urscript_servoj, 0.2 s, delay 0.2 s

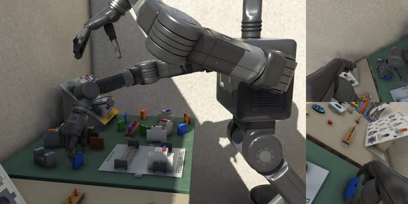R joints 80 11 -89 56 100 -50 -33, 587 37 47, 0 0 -100, 34 94 0, 40, tips 15 9 124, 15 85 126, 6 43 74, -10 40 66, -22 39 59. L joints 109 29 -70 97 73 -102 63, 496 92 388, 0 0 -100, -100 0 0, 96, tips 15 12 123, 21 -106 124, 4 -106 125, -13 -107 122, -28 -104 102. Torso joints 297. Base. Camera 376 996 458, -5 -97 -23, -100 4 1
servoj([1.3914, 0.1900, -1.5448, 0.9717, 1.7380, -0.8655, -0.5727]) # right
rq_move(148) # right
set_thumb([0.015, 0.009, 0.124]) # right
set_index([0.015, 0.085, 0.126]) # right
set_middle([0.006, 0.043, 0.074]) # right
set_ring([-0.010, 0.040, 0.066]) # right
set_little([-0.022, 0.039, 0.059]) # right
servoj([1.9007, 0.4985, -1.2168, 1.6909, 1.2790, -1.7787, 1.1068]) # left
rq_move(0) # left
set_thumb([0.015, 0.012, 0.123]) # left
set_index([0.021, -0.106, 0.124]) # left
set_middle([0.004, -0.106, 0.125]) # left
set_ring([-0.013, -0.107, 0.122]) # left
set_little([-0.028, -0.104, 0.102]) # left
set_torso([0.297])
set_base([0.000, 0.000, 0.0000])

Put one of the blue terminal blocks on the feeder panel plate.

servoj([1.3858, 0.1887, -1.5446, 0.9694, 1.7352, -0.8614, -0.5754]) # right
rq_move(177) # right
set_thumb([0.015, 0.016, 0.124]) # right
set_index([0.015, 0.076, 0.126]) # right
set_ring([-0.010, 0.041, 0.065]) # right
set_little([-0.021, 0.039, 0.059]) # right
set_base([0.000, 0.000, 0.0001])
